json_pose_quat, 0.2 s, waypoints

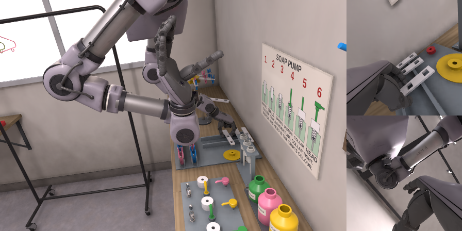R 70 -301 657, 60 -28 75, -75 12 65, 96, tips 15 -12 123, 26 105 124, 5 106 125, -16 106 122, -40 102 103. L 277 296 42, 0 0 -100, -100 4 0, 27, tips 15 -26 125, 22 -68 126, 5 -67 126, -11 -40 66, -27 -38 59. Base. Camera -4 -820 747, 1 90 -44, 99 -8 -14
{"right": {"position": [0.070, -0.301, 0.657], "rotation": [0.733, 0.319, 0.158, 0.580], "gripper": 0.096, "thumb": [0.015, -0.012, 0.123], "index": [0.026, 0.105, 0.124], "middle": [0.005, 0.106, 0.125], "ring": [-0.016, 0.106, 0.122], "little": [-0.040, 0.102, 0.103]}, "left": {"position": [0.277, 0.296, 0.042], "rotation": [0.000, -0.692, 0.722, 0.001], "gripper": 0.027, "thumb": [0.015, -0.026, 0.125], "index": [0.022, -0.068, 0.126], "middle": [0.005, -0.067, 0.126], "ring": [-0.011, -0.040, 0.066], "little": [-0.027, -0.038, 0.059]}, "base": [0.000, 0.000, 0.000]}

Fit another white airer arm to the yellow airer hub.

{"left": {"gripper": 0.017, "thumb": [0.015, -0.030, 0.125], "index": [0.021, -0.062, 0.126], "middle": [0.005, -0.061, 0.126]}}
